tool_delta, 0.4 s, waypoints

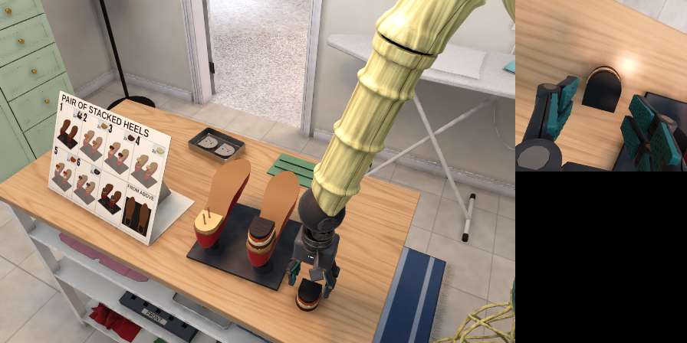R 111 764 491, 0 100 0, -92 0 40, 66. Base. Camera 1693, -1 67 74, 100 1 0

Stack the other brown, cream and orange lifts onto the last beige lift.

R500500549 B500500500
